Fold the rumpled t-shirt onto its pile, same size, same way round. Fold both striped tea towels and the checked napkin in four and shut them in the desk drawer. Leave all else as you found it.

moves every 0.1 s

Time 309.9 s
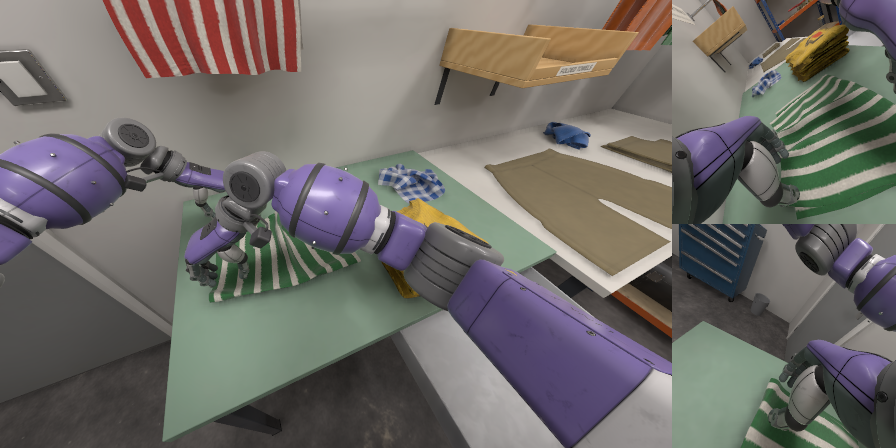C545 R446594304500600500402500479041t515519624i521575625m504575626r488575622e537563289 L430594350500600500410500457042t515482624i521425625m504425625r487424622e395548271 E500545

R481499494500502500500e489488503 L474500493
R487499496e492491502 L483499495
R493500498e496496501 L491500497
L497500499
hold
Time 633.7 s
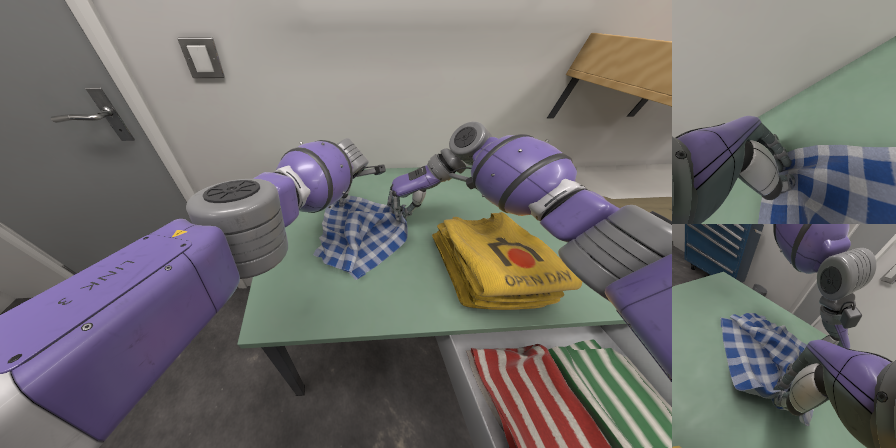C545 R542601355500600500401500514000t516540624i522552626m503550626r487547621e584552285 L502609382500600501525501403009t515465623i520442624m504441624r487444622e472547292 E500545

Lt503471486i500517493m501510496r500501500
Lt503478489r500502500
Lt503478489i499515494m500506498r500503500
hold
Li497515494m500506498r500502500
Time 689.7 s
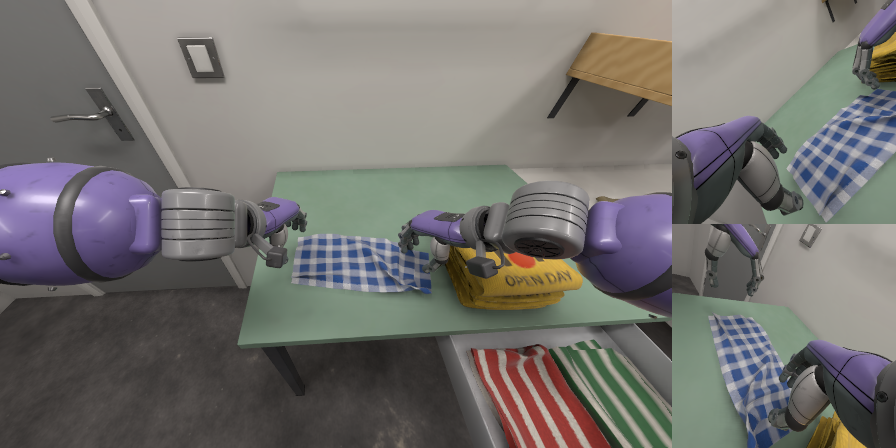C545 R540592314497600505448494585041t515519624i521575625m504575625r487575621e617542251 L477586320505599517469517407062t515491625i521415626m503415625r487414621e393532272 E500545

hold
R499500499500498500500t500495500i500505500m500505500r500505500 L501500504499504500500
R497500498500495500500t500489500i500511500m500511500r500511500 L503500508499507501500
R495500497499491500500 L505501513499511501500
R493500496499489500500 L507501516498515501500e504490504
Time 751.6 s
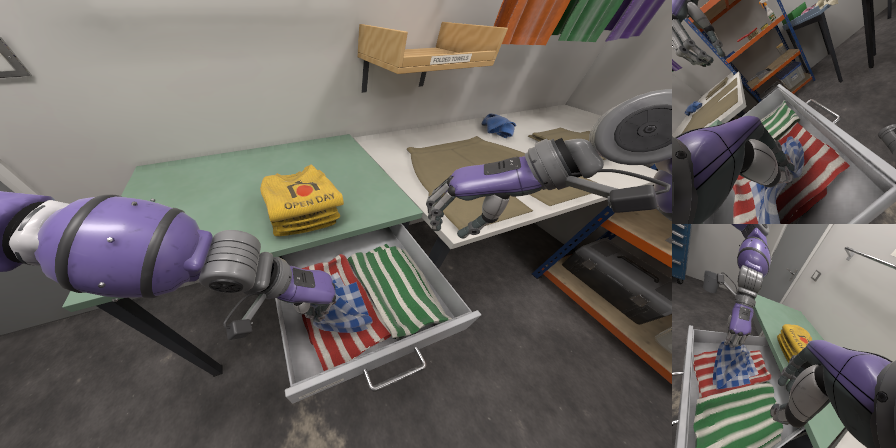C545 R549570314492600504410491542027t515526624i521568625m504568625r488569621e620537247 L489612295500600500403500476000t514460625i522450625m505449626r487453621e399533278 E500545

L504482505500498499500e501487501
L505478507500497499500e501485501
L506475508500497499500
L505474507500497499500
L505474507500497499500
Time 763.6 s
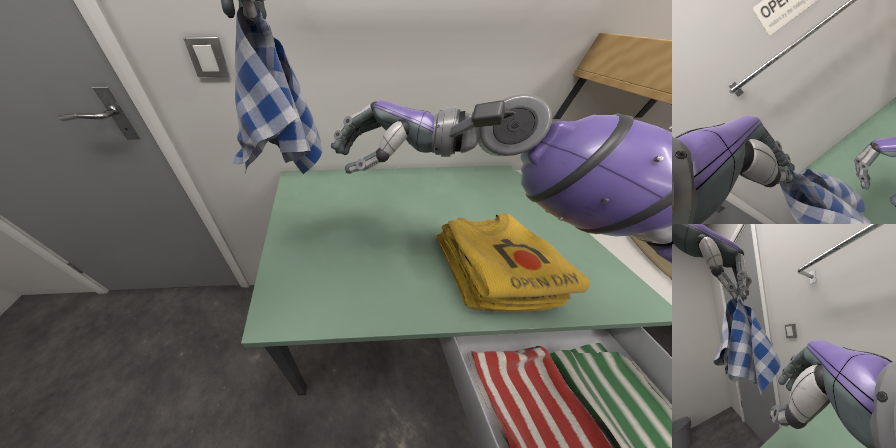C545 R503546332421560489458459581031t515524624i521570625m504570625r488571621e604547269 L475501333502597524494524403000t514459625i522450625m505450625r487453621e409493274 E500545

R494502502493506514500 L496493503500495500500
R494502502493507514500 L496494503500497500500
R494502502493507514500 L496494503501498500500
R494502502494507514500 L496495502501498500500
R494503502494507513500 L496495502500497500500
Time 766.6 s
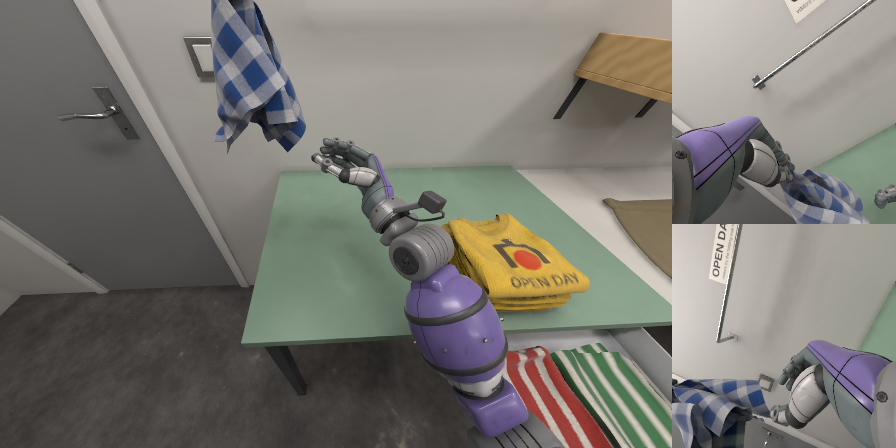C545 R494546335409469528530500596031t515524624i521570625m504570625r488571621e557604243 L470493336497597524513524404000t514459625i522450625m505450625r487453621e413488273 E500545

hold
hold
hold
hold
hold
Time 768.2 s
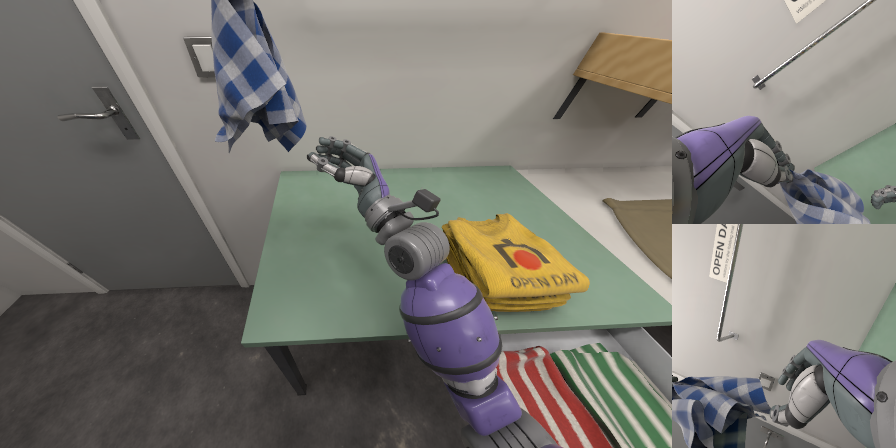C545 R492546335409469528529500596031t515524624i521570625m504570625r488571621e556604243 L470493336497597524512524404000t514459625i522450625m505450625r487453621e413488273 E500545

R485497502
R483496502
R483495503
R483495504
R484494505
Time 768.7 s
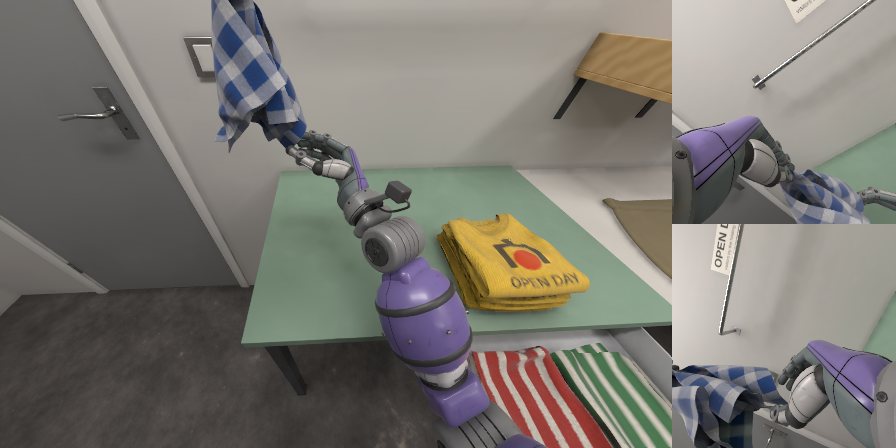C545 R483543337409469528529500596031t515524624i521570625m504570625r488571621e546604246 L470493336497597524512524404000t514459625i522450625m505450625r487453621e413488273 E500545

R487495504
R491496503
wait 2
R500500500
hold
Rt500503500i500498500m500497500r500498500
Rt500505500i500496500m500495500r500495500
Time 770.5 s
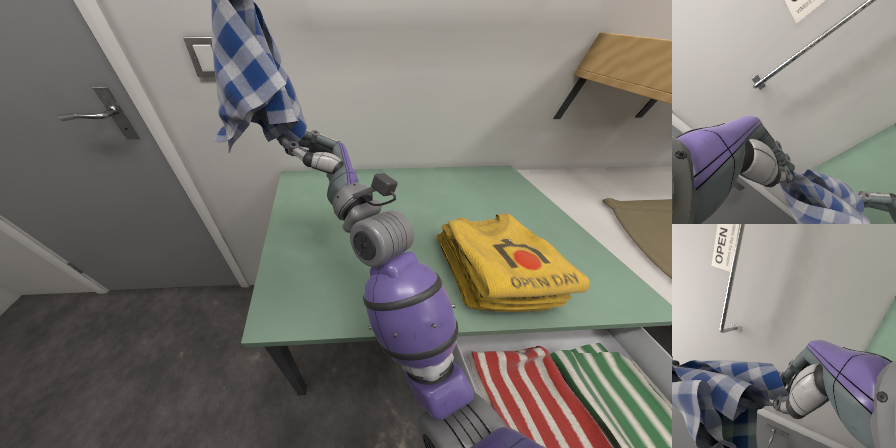C545 R480542338409469528529500596004t515537624i521557625m504554626r488555622e542603247 L470493336497597524512524404000t514459625i522450625m505450625r487453621e413488273 E500545

Rt500504500i500495500m500495500r500495500
Rt500504500i500495500m500495500r500495500
Rt500505500i500495500m500496500r500495500
Rt500506500i500494499
Rt500507499i500493498
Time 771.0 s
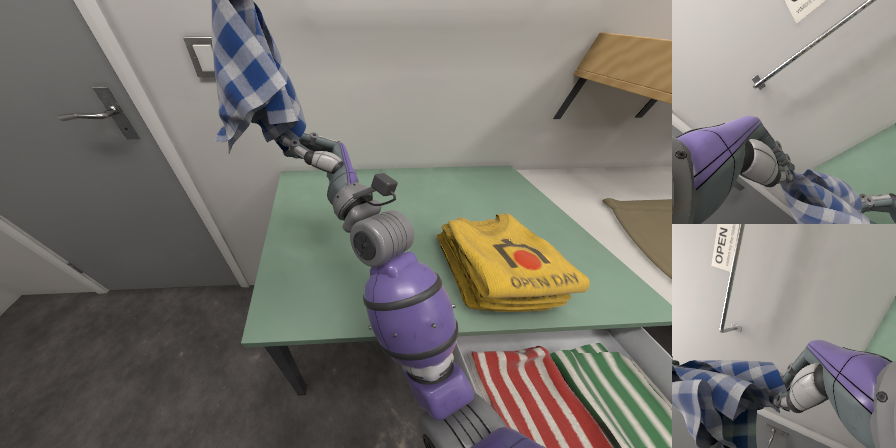C545 R480542338409469528530500596000t516539625i521553626m504549627r488548622e542603247 L470493336497597524512524404000t514459625i522450625m505450625r487453621e413488273 E500545

Rt500511496m500495497
Rt502524490i498485494m501491495
Rt503535482i497479490m501488493
Rt504537480i498477489m502488493
hold
hold
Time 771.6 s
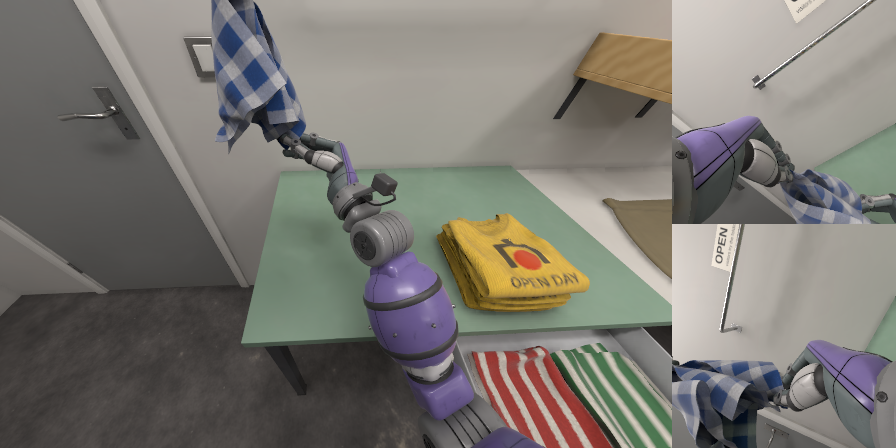C545 R480542338409469528529500596000t516542625i521552626m504547625r488547622e542603247 L470493336497597524512524404000t514459625i522450625m505450625r487453621e413488273 E500545

hold
hold
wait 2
R504498500501499497500 L500501500
R507496500502499493500e522496512 L500502500500501500500
R512493499503499489500e535492519 L500503500500502500500
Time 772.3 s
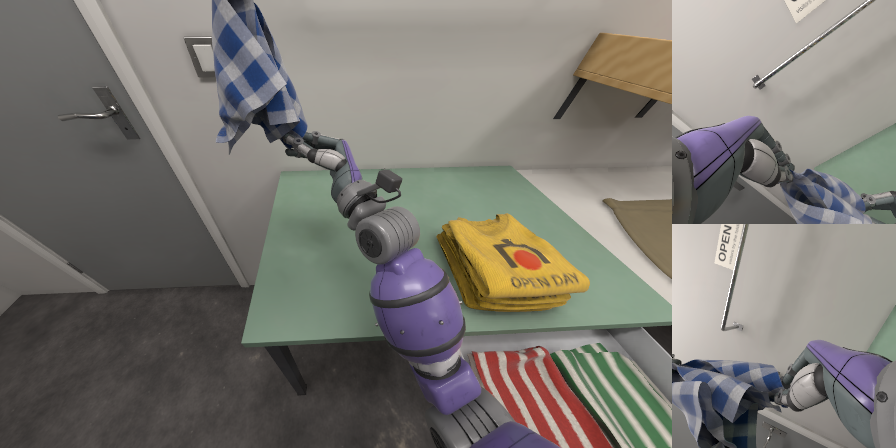C545 R481541338408473527529497596000t516542624i521552626m503546625r488547622e546602250 L470493336498597524512524404000t514459625i522450625m505450625r487453621e413489274 E500545

R515491499504498487500 L499503500500503500500
R516490499504497485500 L499503499500503501500
R515489499504497485500 L499504499500503501500
R515489499504498484500 L500504500500503500500
R515489499504498484500 L499504500
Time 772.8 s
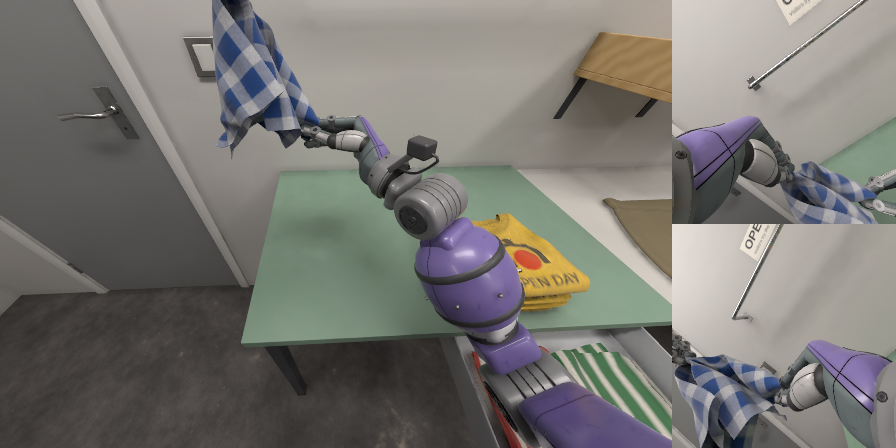C545 R488537337403494522523485596000t516543624i521553626m503545625r488547622e567593261 L469495336498597524507524403000t514459625i522450625m505450625r487453621e411490273 E500545

R514489499504497485500 L499505499500502500500
R514489499504497485500 L500505499500503500500
R514488499504498485500m502491495 L500505500500503500500
R513488499504498485500 L500505500500503500500
R513488498505497485500e528467510 L500506499500503500500t506462480
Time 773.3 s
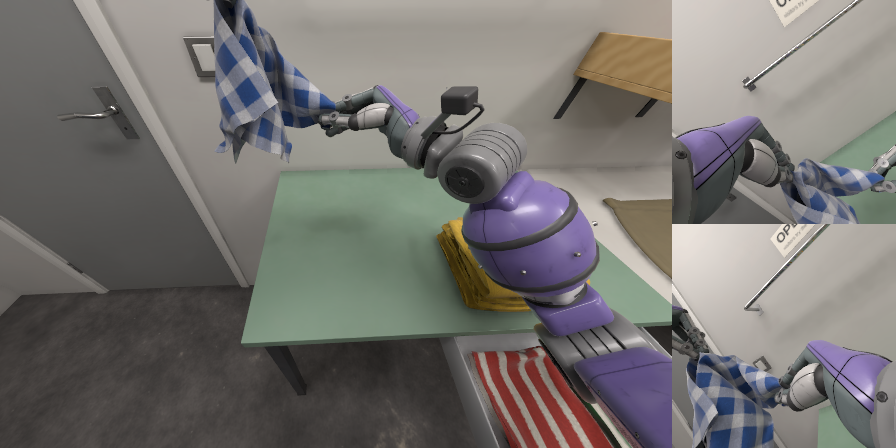C545 R496532336404523519512472595000t516544624i521553626m503545625r488547622e583579269 L469498336499597524502524403000t514459625i522450625m505450625r487453621e409493273 E500545

R513488498505497485500e526466509 L500506499500503500500
R513487499504498484500 L500506500500504500500
R512487499504498484500 L501506500500504500500e494503497
R511487498504497485500 L501506499500504500500
R511487498504497485500 L502506498500505500500
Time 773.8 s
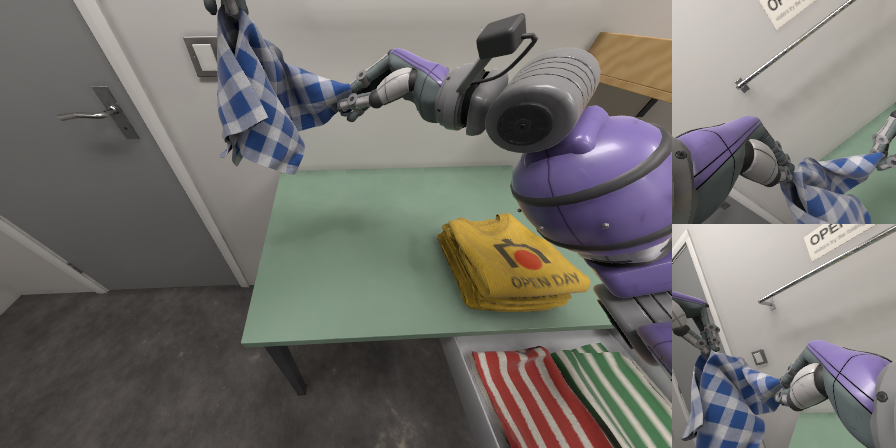C545 R503526335413547517498463593000t516544624i521553626m504545625r488547622e594562273 L470501335501597524495524403000t514459625i522450625m505450625r487453621e406494272 E500545

R511486498504498484500 L502507499500505500500
R510487499504498485500 L502507499500505500500
R510486499504498485500 L503508499500505500500
R510486498504497485500t504532482 L504508499500504499500
R510486498504497484500 L505508499500504500500
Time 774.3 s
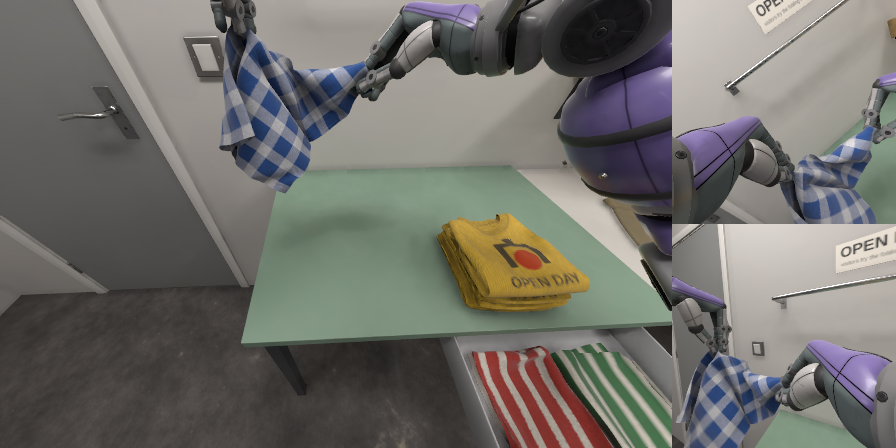C545 R509520335429568518483458589000t516545624i521554627m504545624r488547622e597548276 L471505335503597524487524404000t514459625i522451625m505450625r487453621e404498272 E500545

R510486498504498484500 L505508499500505500500
R509485498505498485500 L505509499500505500500
R508485498504498485500 L505509498500505500500
R509485498504498484500 L506509498500505500500
R509485498504497485500 L507510498500505500500
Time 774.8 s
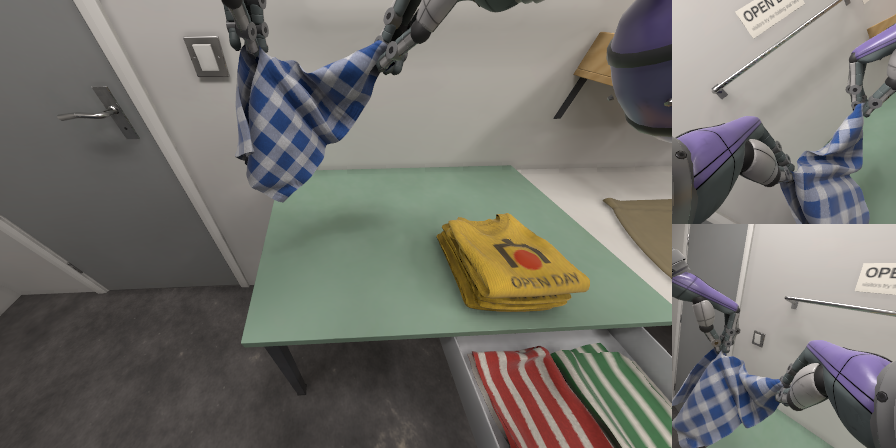C545 R514513334448583521469458586000t516545623i521554627m504545624r488547622e596535280 L474509334505597524479525405000t513459625i522451625m505449625r487453621e403501273 E500545

R508485498504497485500 L507510498500504500500
R508485498504498485500 L507510499500504500500
R508484497505498484500 L507510499499505500500
R507485498504498485500 L507510498499505500500
R506487498503498488500 L507508498500504499500
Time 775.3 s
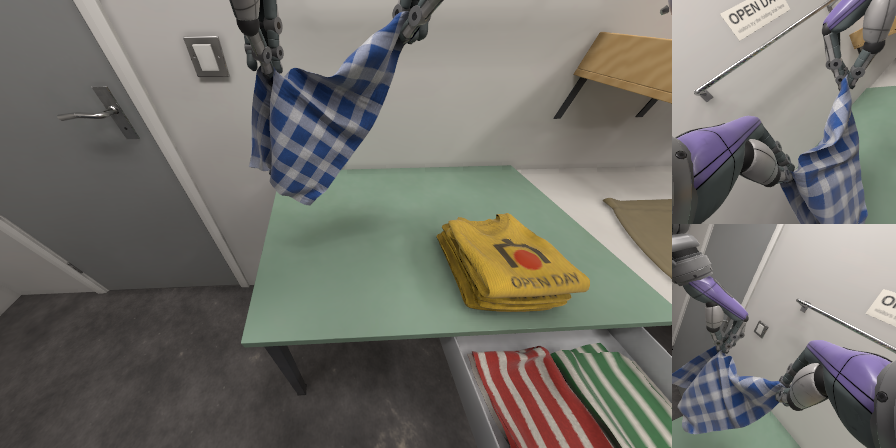C545 R520505333474593527453463580000t516546623i521554627m504545624r488547622e593523282 L478515333507597523470524407000t513459625i522451625m505449626r487453621e402504274 E500545

R504492499502499491500 L505506499
R502495499 L502504500500501500500
R501498500501500498500
L500500500
R500500500
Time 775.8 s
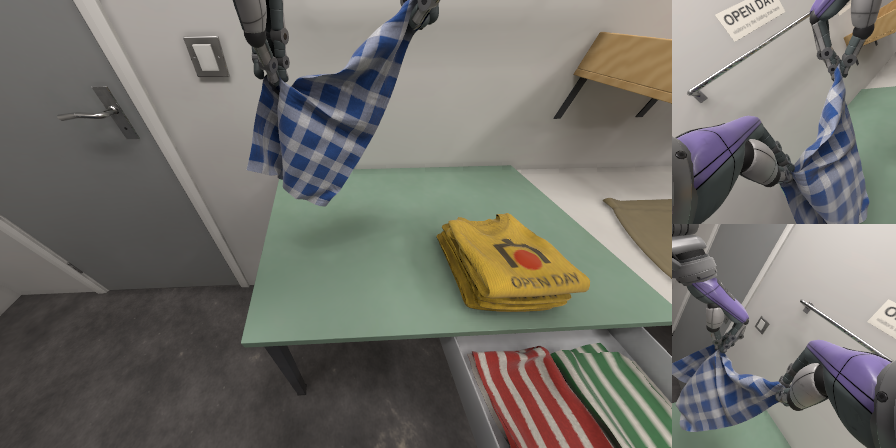C545 R522503333482594529449466579000t516546623i521554627m504545624r488547622e592520282 L479517333508597523468524408000t513459625i522451625m505449626r487453621e402505275 E500545

hold
hold
hold
hold
hold
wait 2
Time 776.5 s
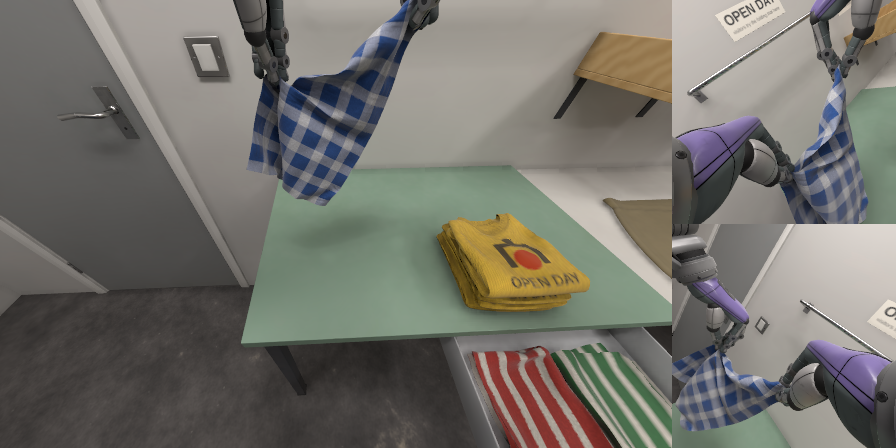C545 R522503332481594529449466579000t516546623i521554627m504545624r488547622e592520282 L479516333508597523468524408000t513459625i522451625m505449626r487453621e402505275 E500545

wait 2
L504505500500500499500
L509510501500500497500
L514516501500499495500e500506503
L516521500500498494500e501507504
L515524498500498493500
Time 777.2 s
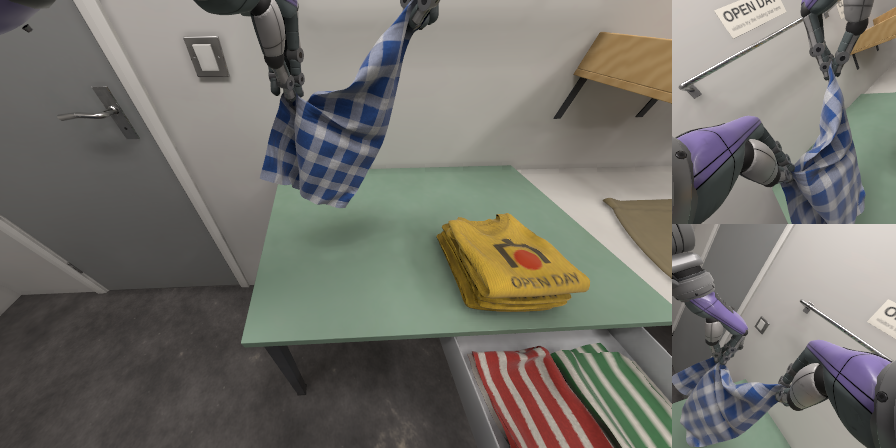C545 R522503332481594529449466579000t516546623i521554627m504545624r488547622e592520282 L485523333514596523471526408000t513459625i522451625m505449626r487453621e403507276 E500545

L513525497500498492500
L509526496499497491500
L506525495499497491500
L503516497500498494500
hold
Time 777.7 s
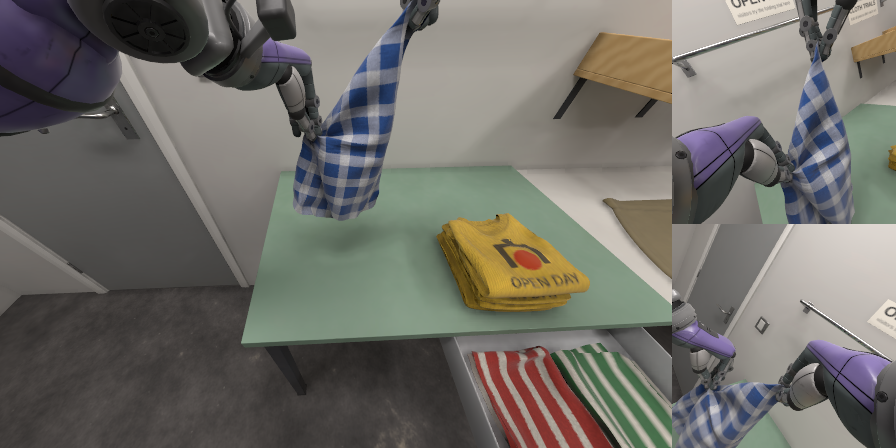C545 R522503332481594529449466579000t516546623i521554627m504545624r488547622e592520282 L490535331526594523479529406000t513459625i521452625m504449626r487453621e401515277 E500545

hold
hold
hold
hold
hold
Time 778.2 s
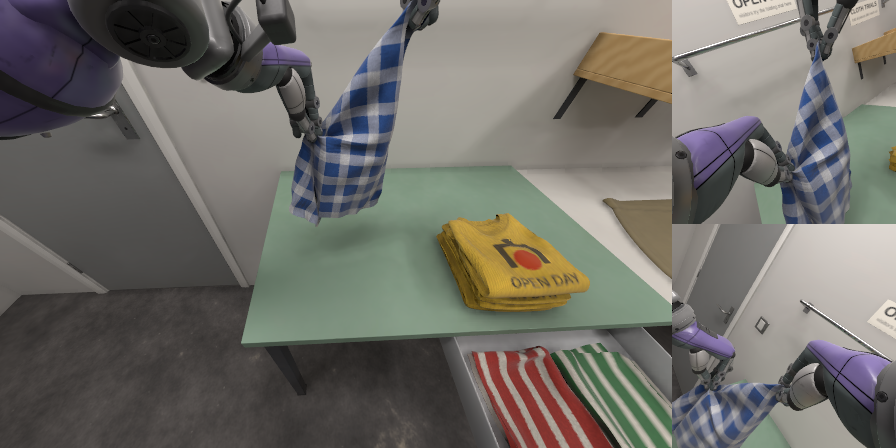C545 R522503332481594529449466579000t516546623i521554627m504545624r488547622e592520282 L490535331526594523479529407000t513459625i521452625m504449626r487453621e401515277 E500545

hold
hold
L498510495500499494500t506465482i497519490m500510494r500499500
L495520491499497488500t504482491i499506496m500500497r499491501
L492524489499496486500t502506499i500486502m500488500r499485501e480520485
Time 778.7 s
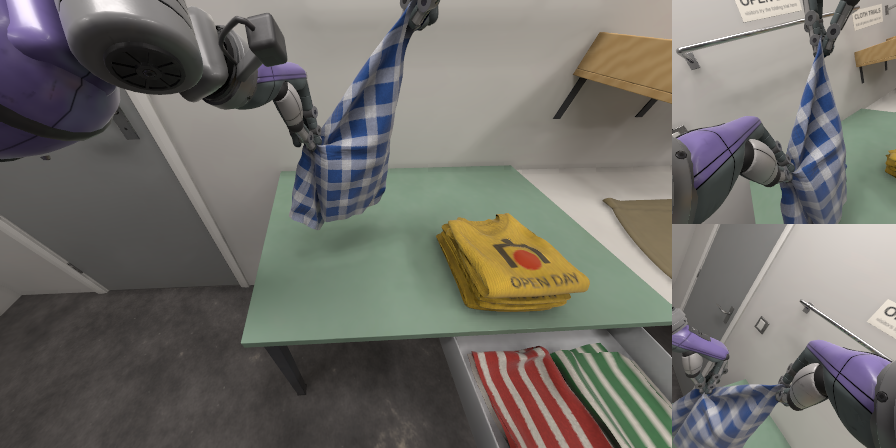C545 R522503332481594529449466579000t516546623i521554627m504545624r488547622e592520282 L489538330531592523482530406000t513459625i522452625m503449625r487452621e397520275 E500545

L492522488499496486500t502519499i500479500m501484500r500476502
L493522488499496485500t503522500i499478500m501485500r501483500
L493520490499496485500m500488500r501492499
L493520491499495485500t500506500i499495500m500494500r501498498
L494518492500496486500m500498500r500499499
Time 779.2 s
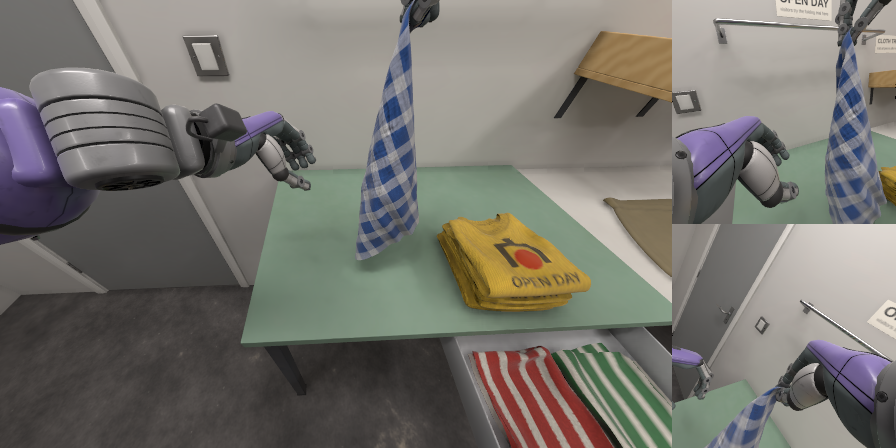C545 R522502332481594529449466579000t516546623i521554627m504545624r488547622e592519282 L486549324555579526500531405035t515479624i521428625m504428625r488430622e388531266 E500545

L494517492500496486500i500501500
L494516493499496486500t500499500
L495513495499497489500
L496509497499498492500
L498505498
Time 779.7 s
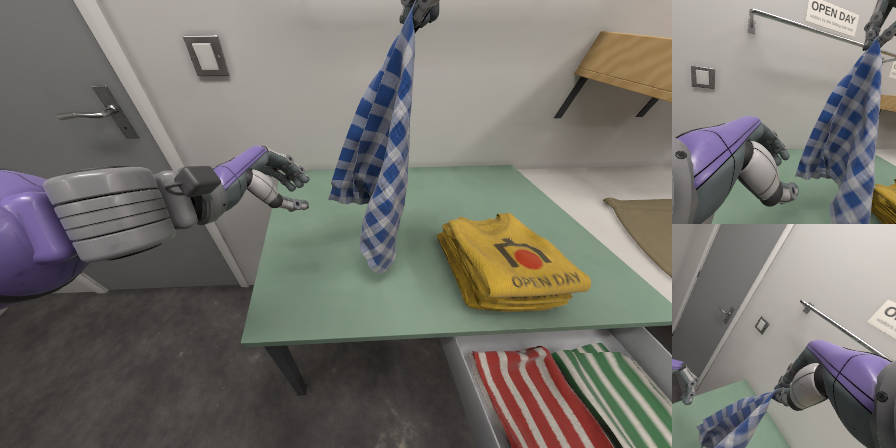C545 R522502332481594529449466579000t516546623i521554627m504545624r488547622e592520282 L484556321569566529512529405034t515478624i521429625m504429625r487428621e383539257 E500545

hold
L500500500
hold
hold
hold
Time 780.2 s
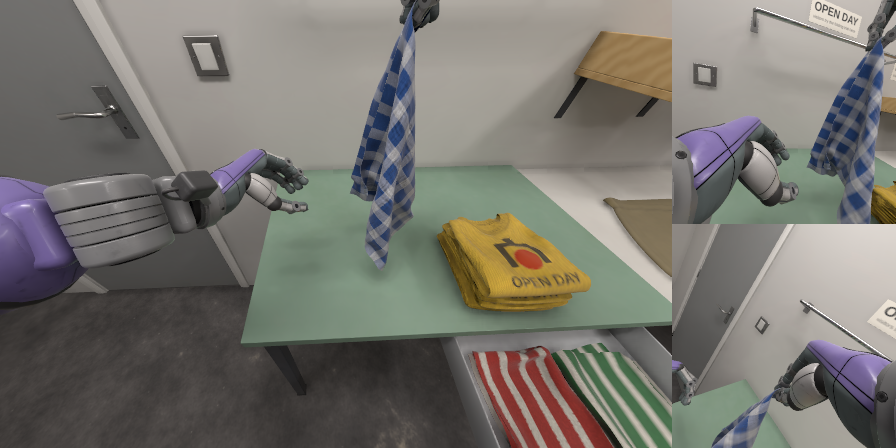C545 R522502332481594529449466579000t516546623i521554627m504545624r488547622e592520282 L484556320570565529512528405034t515478624i521429625m504429625r487428621e383539257 E500545

hold
hold
hold
hold
hold
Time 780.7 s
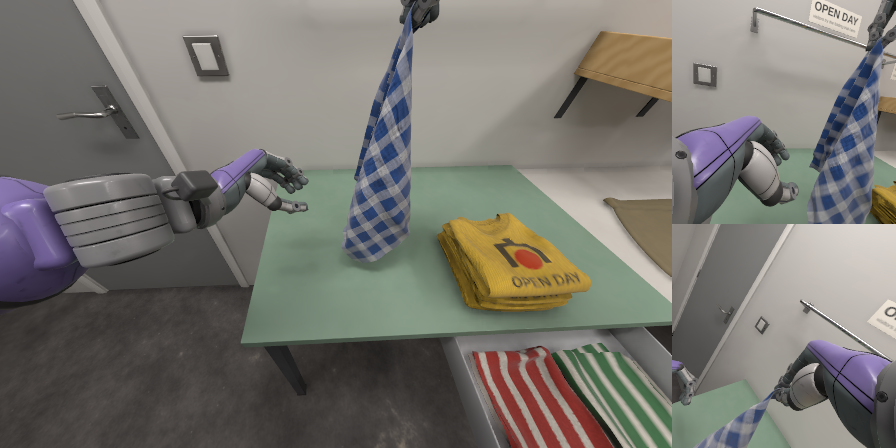C545 R522502332481594529449466579000t516546623i521554627m504545624r488547622e592519282 L484556320570566529512528405034t515478624i521429625m504429625r487428621e383539257 E500545

hold
hold
hold
hold
hold
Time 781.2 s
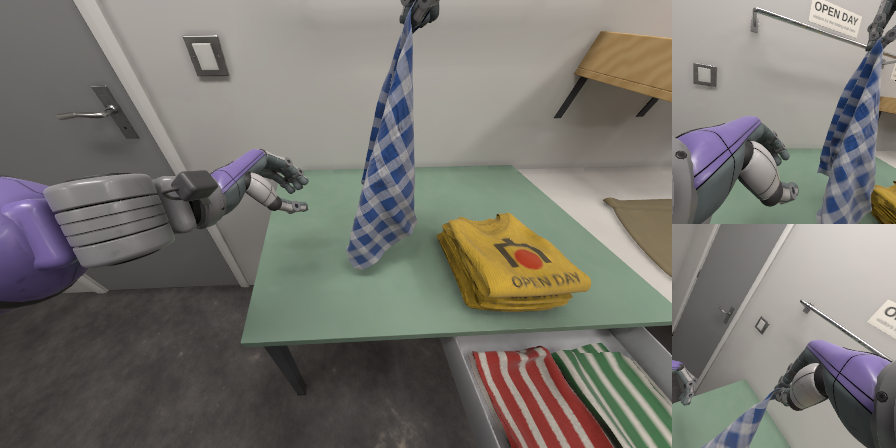C545 R522502332481594529449466579000t516546623i521554627m504545624r488547622e592519282 L484556320570566529512528405034t515478624i521429625m504429625r487428621e383539257 E500545

hold
hold
hold
hold
hold
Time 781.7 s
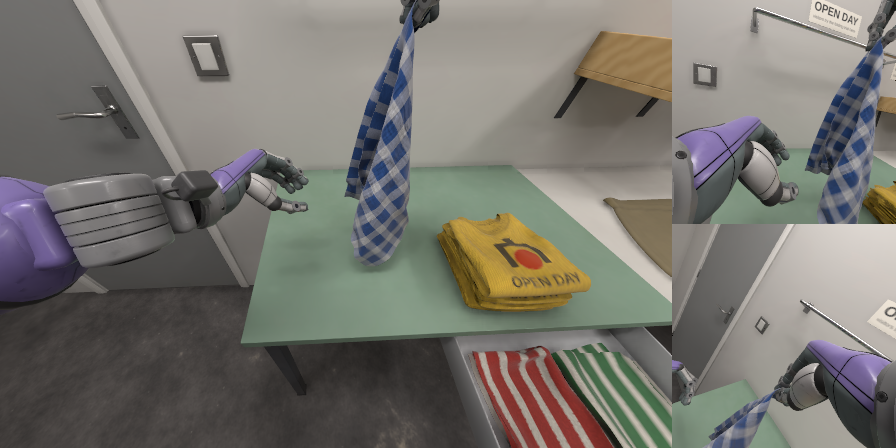C545 R522502332481594529449466579000t516546623i521554627m504545624r488547622e592519282 L484556320570566529512528405034t515478624i521429625m504429625r487428621e383539257 E500545

hold
hold
hold
hold
hold
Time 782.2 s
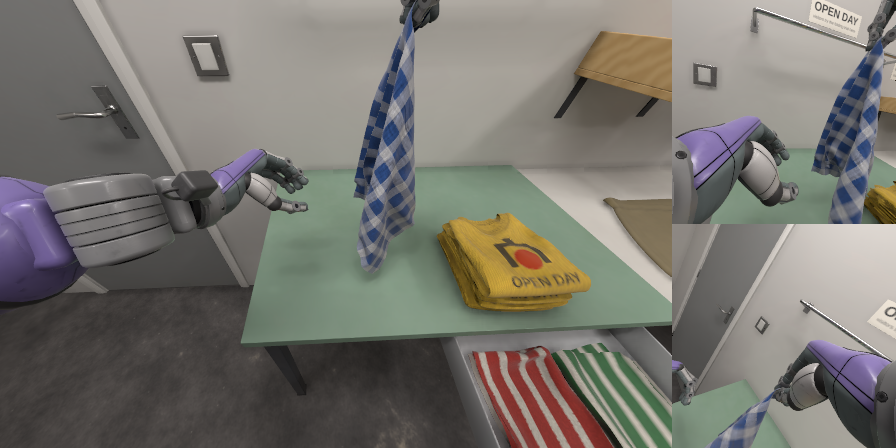C545 R522502332481594529449466579000t516546623i521554627m504545624r488547622e592519282 L484556320570566529512528405034t515478624i521429625m504429625r487428621e383539257 E500545

hold
hold
hold
hold
hold
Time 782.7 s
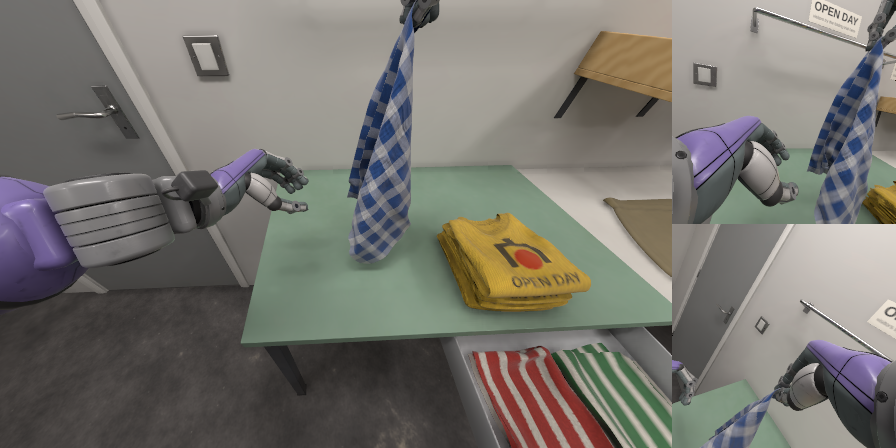C545 R522502332481594529449466579000t516546623i521554627m504545624r488547622e592519282 L484556320570566529512528405034t515478624i521429625m504429625r487428621e383539257 E500545

hold
hold
hold
hold
hold
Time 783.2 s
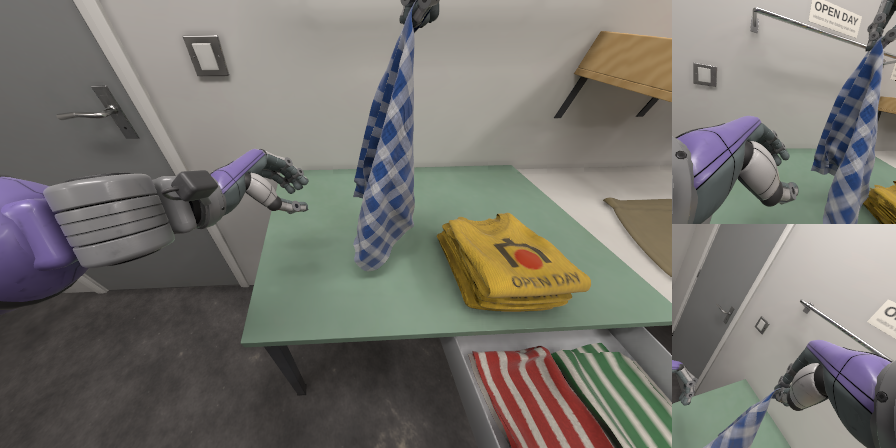C545 R522502332481594529449466579000t516546623i521554627m504545624r488547622e592519282 L484556320570566529512528405034t515478624i521429625m504429625r487428621e383539257 E500545

hold
hold
hold
hold
hold
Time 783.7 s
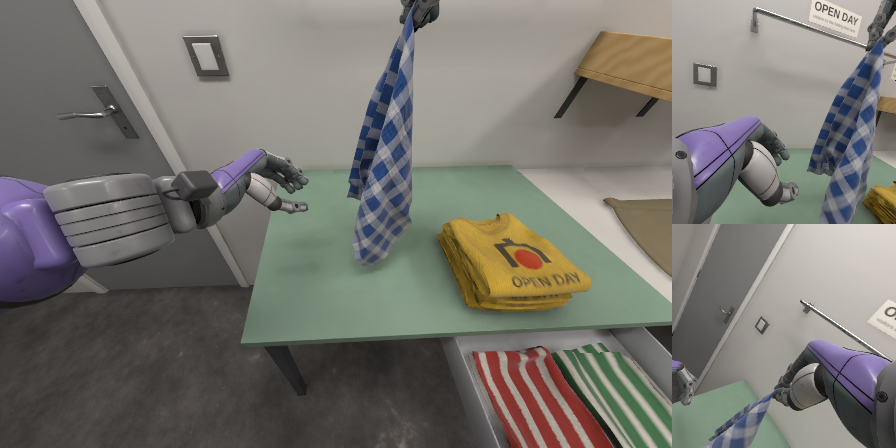C545 R522502332481594529449466579000t516546623i521554627m504545624r488547622e592519282 L484556320570566529512528405034t515478624i521429625m504429625r487428621e383539257 E500545

hold
hold
hold
hold
hold
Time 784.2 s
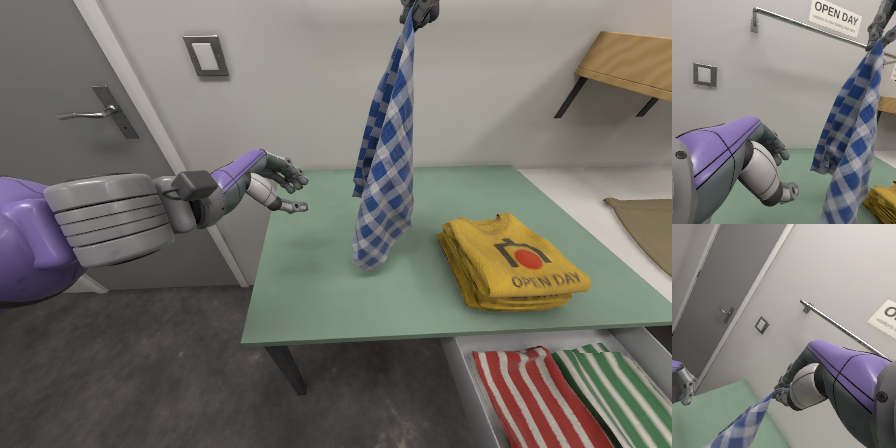C545 R522502332481594529449466579000t516546623i521554627m504545624r488547622e592519282 L484556320570566529512528405034t515478624i521429625m504429625r487428621e383539257 E500545

hold
hold
hold
hold
hold
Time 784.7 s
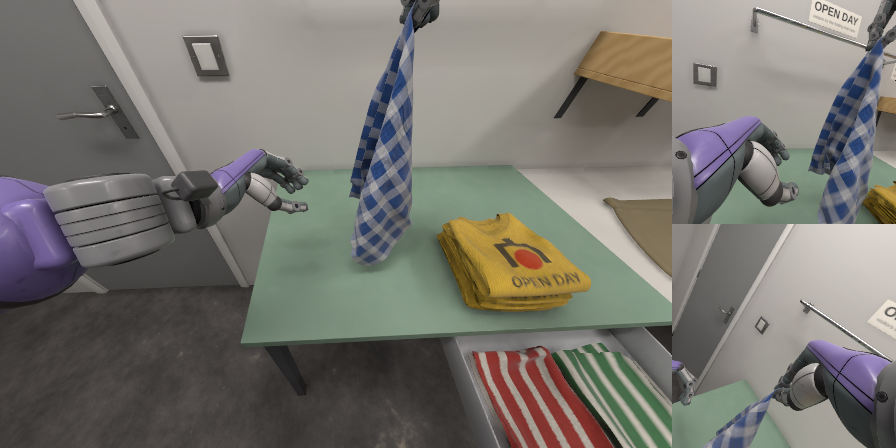C545 R522502332481594529449466579000t516546623i521554627m504545624r488547622e592519282 L484556320570566529512528405034t515478624i521429625m504429625r487428621e383539257 E500545

hold
hold
hold
hold
hold
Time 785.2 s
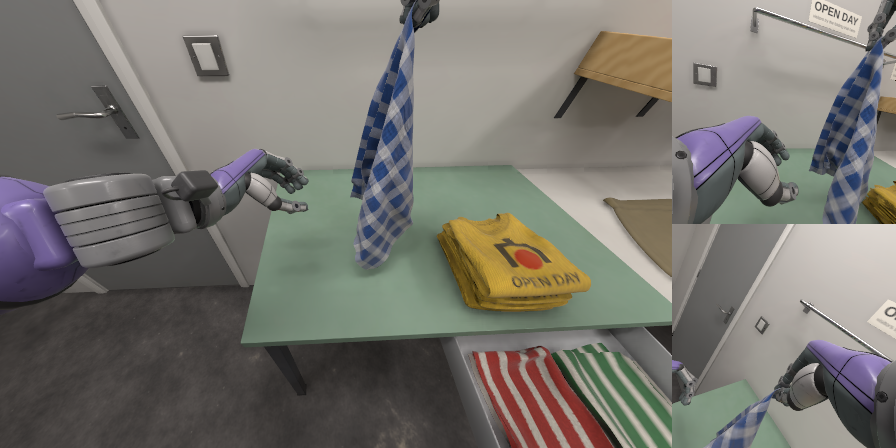C545 R522502332481594529449466579000t516546623i521554627m504545624r488547622e592519282 L484556320570566529512528405034t515478624i521429625m504429625r487428621e383539257 E500545

hold
hold
hold
hold
hold
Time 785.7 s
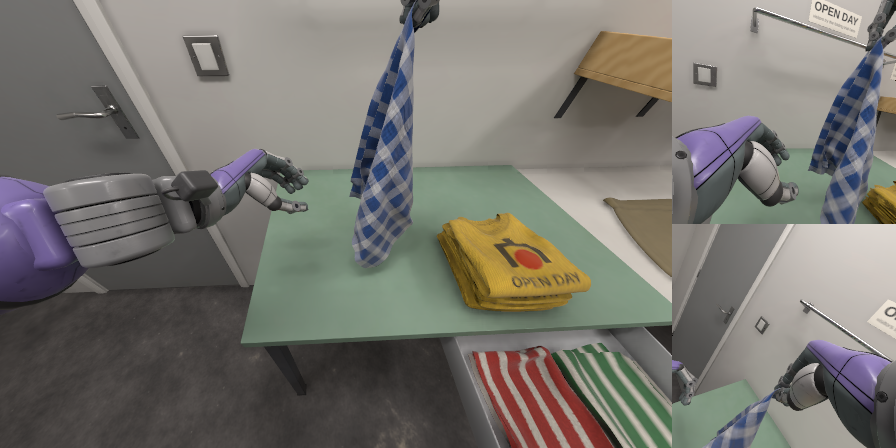C545 R522502332481594529449466579000t516546623i521554627m504545624r488547622e592519282 L484556320570566529512528405034t515478624i521429625m504429625r487428621e383539257 E500545

hold
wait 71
L499502505499501497500t500497500i500503500m500503500r500503500
L498505511498503493500i500501500m500501500
L498509518496505490500t501486497i500507498m500503499
L499511522495507487500t500499500i500502500m500502500e500502499
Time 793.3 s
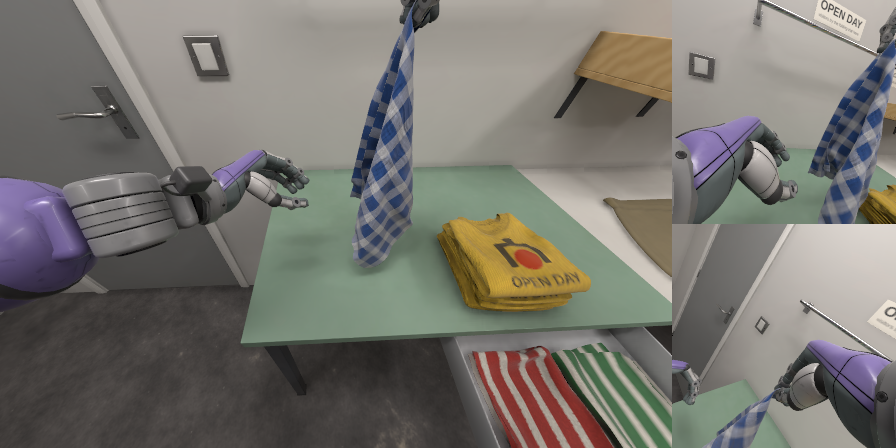C545 R522502332481594529449466579000t516546623i521554627m504545624r488547622e592519282 L484558323575561525511526404030t515475624i521431625m504430625r487431621e382541256 E500545

L500512522494508486500t501492498i500505499m500503499
L501512521494508486500t499505502i500498501m500500501
L503512519494508485500t500497500i500501500m500501500
L504511518495507485500t501489497i500506499m500503499
L506511515495507485500t500503501i500499501m500500501
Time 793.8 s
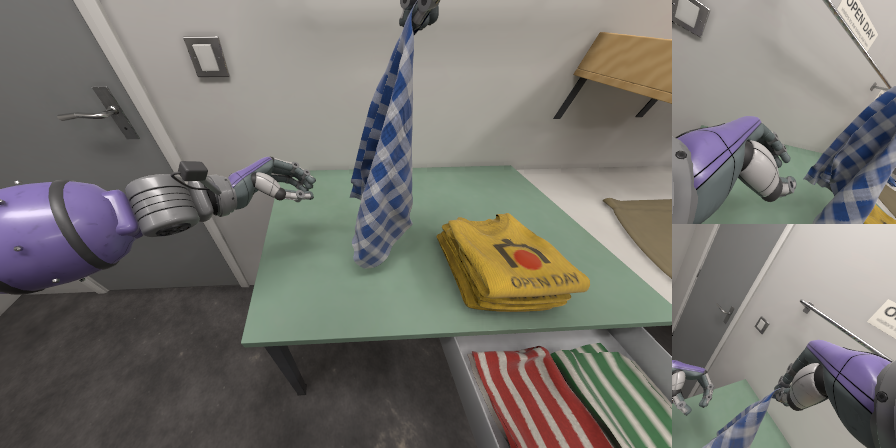C545 R522503332481594529449466579000t516546623i521554627m504545624r488547622e592520282 L485564335592539506501512401018t516467623i521435624m504433624r487431621e385543260 E500545

L507511513495507486500m500499501
L511510513494508486500
L514509512494508486500
L519510510494507486500
L521510509495507486500t500501500
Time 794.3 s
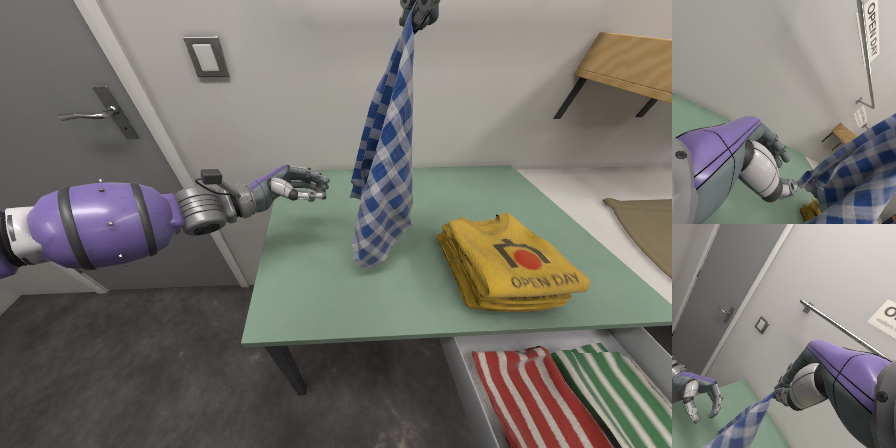C545 R522503332481594529449466579000t516546623i521554627m504545624r488547622e592520282 L492569341599514489489503401026t515474625i521433626m504432625r487431621e394542271 E500545

L519508507496506488500
L515506505497504492500
L508503502498502496500
hold
hold
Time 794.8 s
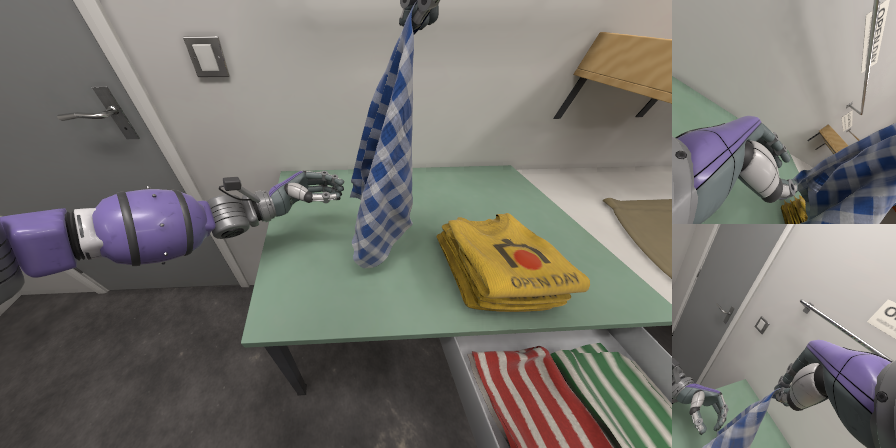C545 R522503332481594529449466579000t516546623i521554627m504545624r488547622e592520282 L499571343598500482482500402026t515474624i521433626m504432625r487431621e401546277 E500545

hold
hold
L507500499
L514500497
L517501497
L517501497
